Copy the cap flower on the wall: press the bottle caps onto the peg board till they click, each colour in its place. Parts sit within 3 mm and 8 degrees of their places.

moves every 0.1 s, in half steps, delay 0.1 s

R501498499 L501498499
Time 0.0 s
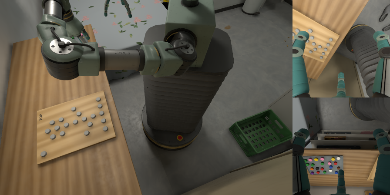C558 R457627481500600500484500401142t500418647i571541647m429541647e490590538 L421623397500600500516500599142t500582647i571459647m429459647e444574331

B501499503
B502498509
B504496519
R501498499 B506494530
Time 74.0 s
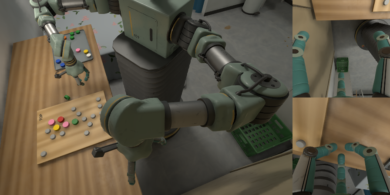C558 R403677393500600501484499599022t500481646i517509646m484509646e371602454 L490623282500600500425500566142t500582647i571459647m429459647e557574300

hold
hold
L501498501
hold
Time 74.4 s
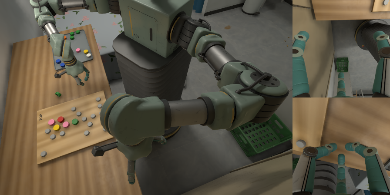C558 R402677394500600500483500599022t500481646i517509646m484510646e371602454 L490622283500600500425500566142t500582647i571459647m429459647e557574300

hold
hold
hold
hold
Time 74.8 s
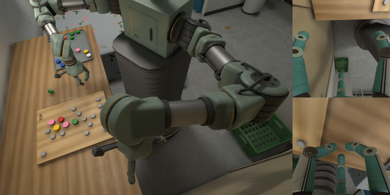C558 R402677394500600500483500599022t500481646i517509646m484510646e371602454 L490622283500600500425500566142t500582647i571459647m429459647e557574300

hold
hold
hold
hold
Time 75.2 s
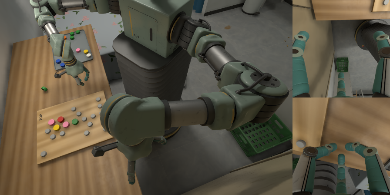C558 R402677394500600500483500599022t500481646i517509646m484510646e371602454 L490622282500600500425500566142t500582647i571459647m429459647e557574300

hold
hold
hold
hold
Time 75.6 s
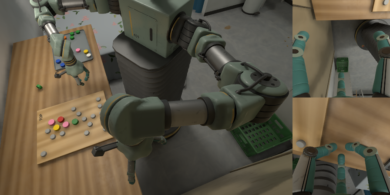C558 R402677394500600500483500599022t500481646i517509646m484510646e371602454 L490622283500600500425500566142t500582647i571459647m429459647e557574300

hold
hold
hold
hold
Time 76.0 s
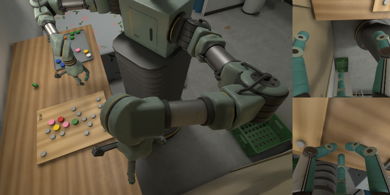C558 R402677394500600500483500599022t500481646i517509646m484510646e371602454 L490622283500600500425500566142t500582647i571459647m429459647e557574300

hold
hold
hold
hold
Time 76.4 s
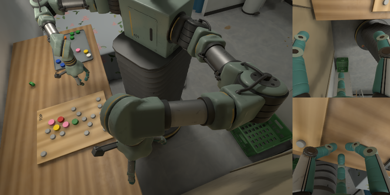C558 R402677394500600500483500599022t500481646i517509646m484510646e371602454 L490622283500600500425500566142t500582647i571459647m429459647e557574300

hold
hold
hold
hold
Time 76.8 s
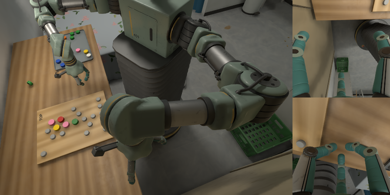C558 R402677394500600500483500599022t500481646i517509646m484510646e371602454 L490622283500600500425500566142t500582647i571459647m429459647e557574300

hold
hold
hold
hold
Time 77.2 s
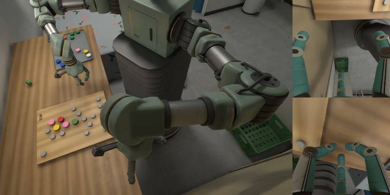C558 R402677394500600500483500599022t500481646i517509646m484510646e371602454 L490622283500600500425500566142t500582647i571459647m429459647e557574300

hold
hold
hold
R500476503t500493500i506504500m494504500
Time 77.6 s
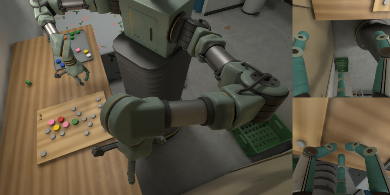C558 R402677394500600500483500599022t500481646i517509646m484510646e371602454 L490622283500600500425500566142t500582647i571459647m429459647e557574300

R497454511500502500500t500491500i508505500m492505500
R480438538
R464440567500504500500
R454456579
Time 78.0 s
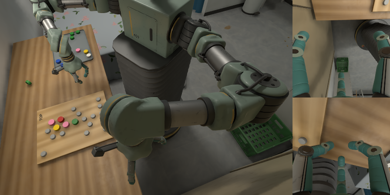C558 R400669398500600500485500599040t500472646i524514646m476514646e371598461 L490622282500600500425500566142t500582647i571459647m429459647e557574300

R459474574
R473490550500502500500
hold
hold
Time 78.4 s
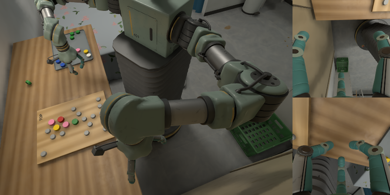C558 R394666408500600500486500599041t500472646i525514646m476514646e372597473 L490622283500600500425500566142t500582647i571459647m429459647e557574300

hold
hold
hold
hold
hold
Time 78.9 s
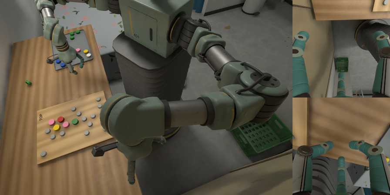C558 R394666408500600500486500599041t500472646i525514646m476514646e372596473 L490622283500600500425500566142t500582647i571459647m429459647e557574300

R500498503
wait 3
B500500501
B500500508
B501499521
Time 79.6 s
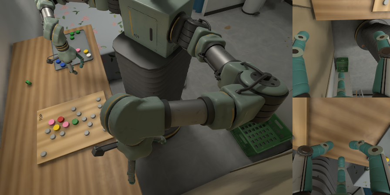C558 R394666408500600500486500599041t500472646i525514646m476514646e372597474 L490622283500600500425500566142t500582647i571459647m429459647e557574300

B502498538
B503497552
B504496563
B505496570
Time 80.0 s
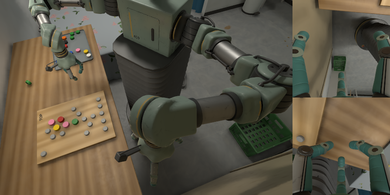C558 R397666391500600500472500596041t500472646i525514646m476514646e366597453 L509622281500600500416500554142t500582647i571459647m429459647e573574308

B505496575
B504496576
B504496572
B504497565
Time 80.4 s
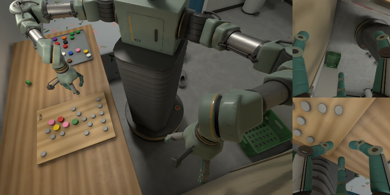C558 R405666368500600500452500588041t500472646i525514646m476514646e361597422 L538622284500600500406500535142t500582647i571459647m429459647e596574324

B503498555
B502498542
B502498526
B501499511
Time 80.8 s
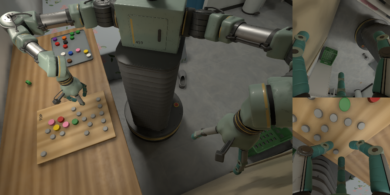C558 R413666355500600500442500581041t500472646i525514646m476514646e362596403 L556622289500600500403500523142t500582647i571459647m429459647e607574336

hold
hold
hold
hold
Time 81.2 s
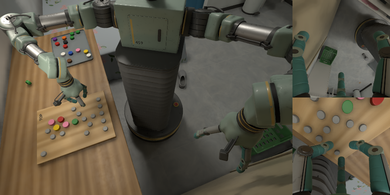C558 R413666355500600500441500581041t500472646i525514646m476514646e362596403 L556622289500600500403500523142t500582647i571459647m429459647e607574336

hold
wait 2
R500500503 L500498503
R500510503e502512496 L500508503e496512496
R500526503e502528496 L500526503e496528496
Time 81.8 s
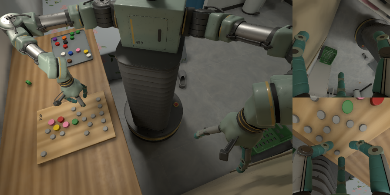C558 R413667355500600500441500581041t500472646i525514646m476514646e362597403 L556623289500600500403500523142t500582647i571459647m429459647e607575336

R501542501e502544496 L501542501e497544497
R501548501e502550496 L501548501e496552498
R501540501e502546496 L501540501e494546497
L500522503
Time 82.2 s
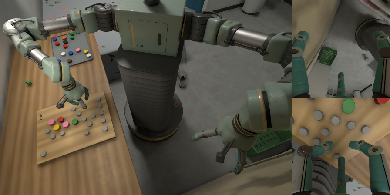C558 R413674355500600500441500581041t500472646i525514646m476514646e362604402 L556630289500600500403500523142t500582647i571459647m429459647e607582336

hold
hold
hold
hold
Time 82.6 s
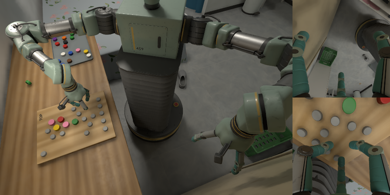C558 R413675355500600500441500581041t500472646i525514646m476514646e362606403 L556631289500600500403500523142t500582647i571459647m429459647e607583336

L501500501
hold
R490500507
R473498515
R444498528
R414498543
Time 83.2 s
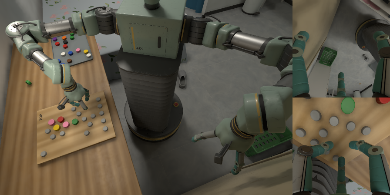C558 R410675356500600500441500581041t500472646i525514646m476514646e361606407 L556632289500600500403500523142t500582647i571459647m429459647e607584336

R391500556
R378500563
R372500565
R371500564
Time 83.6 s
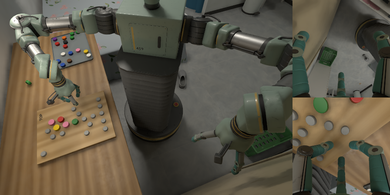C558 R396676363500600500441500581041t500472646i525514646m476514646e358607422 L556631289500600500403500523142t500582647i571459647m429459647e607584336

R369498565
R369500565
R371498564
R371500564
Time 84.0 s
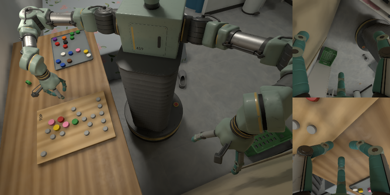C558 R371676375500600500441500581041t500472646i525514646m476514646e359611446 L556631289500600500403500523142t500582647i571459647m429459647e607584336

R371498564
R371498564e513514549
R372498565e512514536
R371498564e508514526
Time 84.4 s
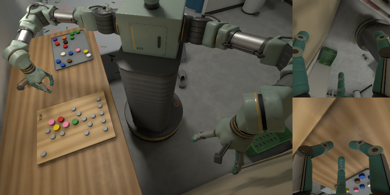C558 R350676385500600500441500581041t500472646i525514646m476514646e361613455 L556631289500600500403500523142t500582647i571459647m429459647e607584336

R371498564
R371500564
R373500564
R376500564
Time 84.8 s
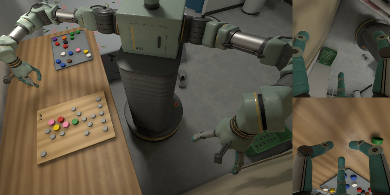C558 R328677395501600500441500581041t500472646i525514646m476514646e361614457 L556631289500600500403500523142t500582647i571459647m429459647e607584336

R389498557
R409498547
R437496532
hold
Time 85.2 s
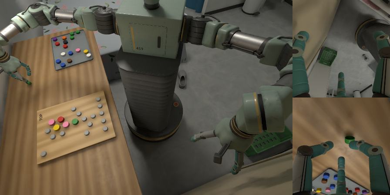C558 R311677404500600500441500581041t500472646i525514646m476514646e360612453 L555631289500600500403500523142t500582647i571459647m429459647e607584336

hold
hold
hold
hold
hold
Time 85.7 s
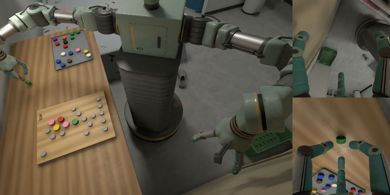C558 R308677405500600500441500581041t500472646i525514646m476514646e360612453 L556631289500600500403500523142t500582647i571459647m429459647e607584336

hold
R503496500
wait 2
R503500497t500491500i507505500m492504500
R500506494500498500500t500490500i508505500
R499512490
R496518487m496502500
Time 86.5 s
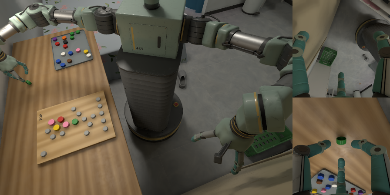C558 R307678404500600500441500581057t500463646i531518646m469518647e360612451 L556631289500600500403500523142t500582647i571459647m429459647e607584336

R495520486
R495522486
R496526490
R500532494
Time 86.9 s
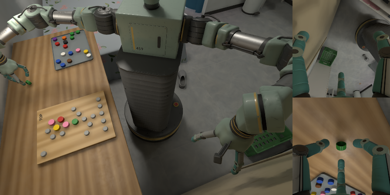C558 R306682402500600500441500580060t500462646i533519646m467519647e359612448 L555631289500600500403500523142t500582647i571459647m429459647e607584336

R501532499
R501528499
R500518497
R497508491
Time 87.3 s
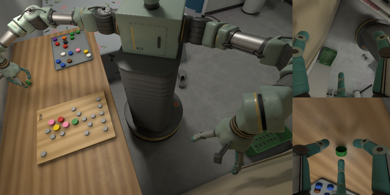C558 R306688401500600500441500580060t500462646i533519646m467519647e359612446 L555631289500600500403500523142t500582647i571459647m429459647e607584336

R496502487
R496498484
R496496484
R495496483
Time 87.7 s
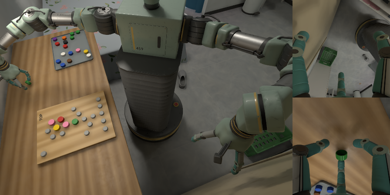C558 R305688399500600500441500580060t500462646i533519646m467519647e358612443 L556631289500600500403500523142t500582647i571459647m429459647e607584336

R494496481
R494496481
R496490487
R500484494t500504500i497498500m504498500
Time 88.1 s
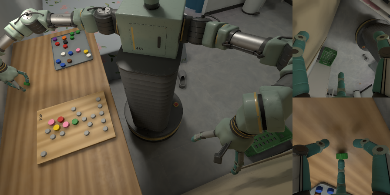C558 R304688396500600500441500580060t500462646i533519646m467519647e358612438 L556631289500600500403500523142t500582647i571459647m429459647e607584336

R509476519t500510500i496497500
R516468540t500505500m504498500
R516466540t500505500i496498500m504498500
R511466526t500503500i496498500m504498500
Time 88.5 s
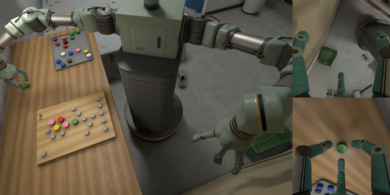C558 R305685399500600500441500580050t500469646i529517646m471517647e358612442 L555631289500600500403500523142t500582647i571459647m429459647e607584336

R505476509t500503500i496498500m504498500
Rt500503499i496498499m504497499
Rt500501500i498499500m502499500
Rt500503499i496498499m504498499
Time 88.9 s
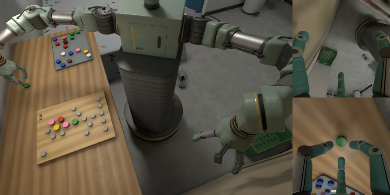C558 R306682401500600500441500580040t500472646i525514646m476514646e359612446 L556631289500600500403500523142t500582647i571459647m429459647e607584336

R503494503t500499500i501500500m499500500
Rt500499501i501500501m499500501
Rt500498501
R501506501
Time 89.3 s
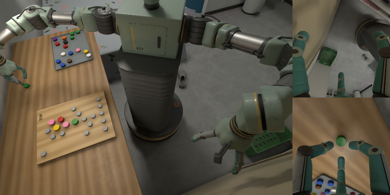C558 R306681401500600500441500580041t500472647i525514647m475514647e359612446 L556631289500600500403500523142t500582647i571459647m429459647e607584336

R501524501
R500542503
R501550501
R501544501t500505500i495497500m505497500
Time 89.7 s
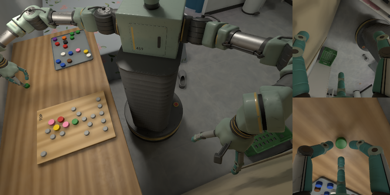C558 R305686401500600500441500580042t500472647i525514647m475514647e359612445 L556631289500600500403500523142t500582647i571459647m429459647e607584336

R504534502
R503520503t500505500i495497500m506497500
R503510503t500505500i495497500m505497500
Rt500503499i496498498m504498498
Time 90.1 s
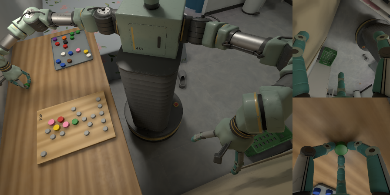C558 R305692401500600500441500580030t500477647i520511647m480511647e358613443 L556631289500600500403500523142t500582647i571459647m429459647e607584336

Rt500507498i491495496m509495496
R501496501t500510496i487493493m513493493
R501494501t500511495i486492493m514492493
R503480500
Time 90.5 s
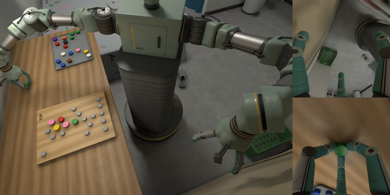C558 R305692401500600500441500580026t500479646i519510646m482510646e358613443 L556631289500600500403500523142t500582647i571459647m429459647e607584336

R503460500t500509496
R517438492
R539418480500502500500
R571418461500504500500
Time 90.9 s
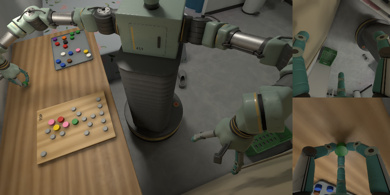C558 R306686400500600500441500580026t500480646i519510646m482510646e359613445 L555631289500600500403500523142t500582647i571459647m429459647e607584336

R598436446500508500500
R615460436500508500500
R624480430500510500500
R628490426500508500500
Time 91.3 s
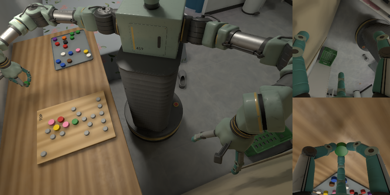C558 R324677390499600500444500583026t500480646i519510646m482510646e360612451 L556631289500600500403500523142t500582647i571459647m429459647e607584336

R631496426500510500500
R631498426499508499500
R630498428499510499500
R630496428500510497500
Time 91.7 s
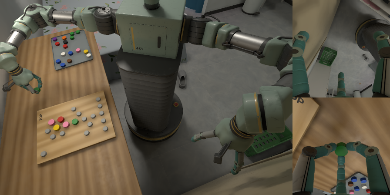C558 R345677377499600500448500586026t500480646i519510646m482510646e359611447 L556631289500600500403500523142t500582647i571459647m429459647e607584336

R630496428500510497500e491486429 Le496500498
R630496428500510500500
R631496426500510500500
R635494425500510500500
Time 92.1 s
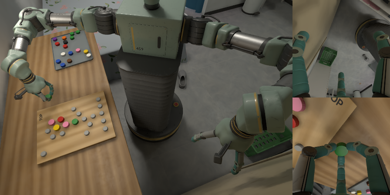C558 R365677365499600500453499588026t500480646i519510646m482510646e358609435 L556631289500600500403500523142t500582647i571459647m429459647e607584336

R630496428499510499500
R630498428499508499500
R628498429499508499500
R630498428499508499500
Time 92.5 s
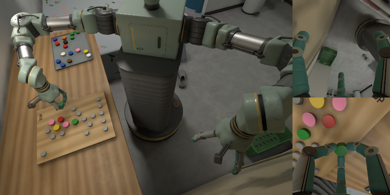C558 R386676353500600500458500591026t500480646i519510646m482510646e359607417 L556631289500600500403500523142t500582647i571459647m429459647e607584336

R630498428500510500500
R628498426500510500500i486494494m514494494
R625500429500510500500
R611502437499508499500e553502384
